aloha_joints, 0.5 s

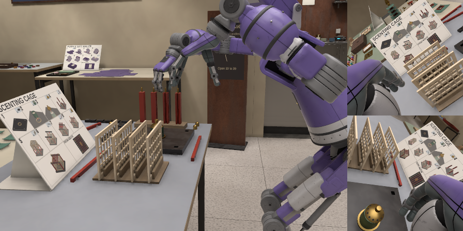R joints 125 37 -86 94 91 -59 4, 575 -40 219, 1 0 -100, 59 81 1, 37, tips 15 21 124, 24 73 126, 7 73 125, -10 40 66. L joints -31 77 100 119 93 -90 15, 368 440 326, 0 0 -100, -100 0 0, 96, tips 15 12 123, 21 -106 124, 4 -106 125, -13 -107 122. Torso joints 361. Base. Camera 222 1402 481, 21 -95 -25, -98 -21 -2
[-0.537, 1.336, 1.746, 2.069, 1.615, -1.572, 0.267, 1.00, 0.015, 0.012, 0.123, 0.021, -0.106, 0.124, 0.004, -0.106, 0.125, -0.013, -0.107, 0.122, 2.179, 0.649, -1.504, 1.643, 1.580, -1.021, 0.069, 0.38, 0.015, 0.021, 0.124, 0.024, 0.073, 0.126, 0.007, 0.073, 0.125, -0.010, 0.040, 0.066, 0.361, 0.000, 0.000, 0.000]

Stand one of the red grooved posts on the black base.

[-0.540, 1.334, 1.742, 2.072, 1.612, -1.568, 0.267, 1.00, 0.015, 0.012, 0.123, 0.021, -0.106, 0.124, 0.004, -0.106, 0.125, -0.013, -0.107, 0.122, 2.138, 0.797, -1.356, 1.524, 1.933, -1.261, -0.596, 0.39, 0.015, 0.021, 0.124, 0.024, 0.073, 0.126, 0.007, 0.072, 0.125, -0.010, 0.041, 0.065, 0.363, 0.000, 0.000, -0.001]
